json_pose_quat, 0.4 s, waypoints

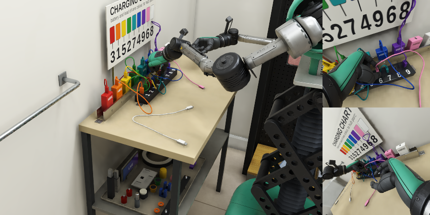R 503 -169 111, 0 98 -21, 100 0 0, 14, tips 15 26 124, 15 67 125, 7 43 74, -10 40 66, -21 39 59. L 616 13 64, 8 -41 -91, -100 -6 -6, 3, tips 15 -34 124, 16 -58 125, 6 -45 63, -10 -43 56, -22 -42 51. Base. Camera 28 1398 744, 33 -80 -50, -92 -40 4
{"right": {"position": [0.503, -0.169, 0.111], "rotation": [0.446, -0.550, -0.549, -0.444], "gripper": 0.014, "thumb": [0.015, 0.026, 0.124], "index": [0.015, 0.067, 0.125], "middle": [0.007, 0.043, 0.074], "ring": [-0.010, 0.040, 0.066], "little": [-0.021, 0.039, 0.059]}, "left": {"position": [0.616, 0.013, 0.064], "rotation": [0.125, 0.707, -0.674, 0.173], "gripper": 0.003, "thumb": [0.015, -0.034, 0.124], "index": [0.016, -0.058, 0.125], "middle": [0.006, -0.045, 0.063], "ring": [-0.010, -0.043, 0.056], "little": [-0.022, -0.042, 0.051]}, "base": [0.000, 0.000, 0.000]}

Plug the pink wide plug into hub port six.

{"right": {"position": [0.504, -0.169, 0.111], "rotation": [0.445, -0.551, -0.549, -0.444]}, "left": {"rotation": [0.126, 0.708, -0.674, 0.171], "gripper": 0.000, "thumb": [0.018, -0.061, 0.113], "index": [0.021, -0.030, 0.112], "little": [-0.021, -0.042, 0.051]}}
